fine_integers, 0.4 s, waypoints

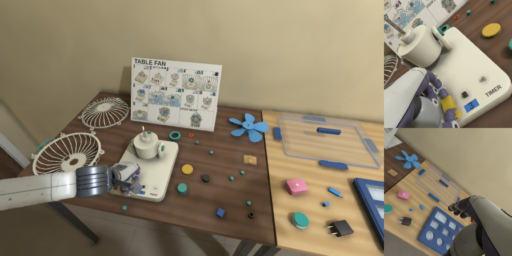R 280 -450 424, 0 0 -100, 100 0 0, 96, tips 15 -12 123, 21 106 124, 4 106 125, -13 107 122, -28 104 102. L 432 275 32, 0 -1 -100, -100 4 0, 10, tips 18 -29 107, 18 -63 109, 7 -45 63, -10 -43 56, -22 -42 51. Base. Head 10 44. Camera 132 15 638, 71 13 -69, 17 -98 0
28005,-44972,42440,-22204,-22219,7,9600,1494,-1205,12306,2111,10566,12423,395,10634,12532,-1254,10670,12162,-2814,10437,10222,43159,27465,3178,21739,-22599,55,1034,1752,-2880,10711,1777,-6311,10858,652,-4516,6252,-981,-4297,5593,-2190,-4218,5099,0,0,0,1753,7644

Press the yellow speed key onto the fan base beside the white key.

27937,-44998,42455,-22203,-22223,3,9600,1492,-1200,12307,2112,10562,12425,393,10631,12533,-1256,10666,12164,-2815,10434,10224,43138,27448,3288,21733,-22614,65,1583,1686,-2368,10709,1717,-6720,10889,654,-4477,6274,-1004,-4241,5577,-2139,-4176,5128,-1,2,2,1753,7645
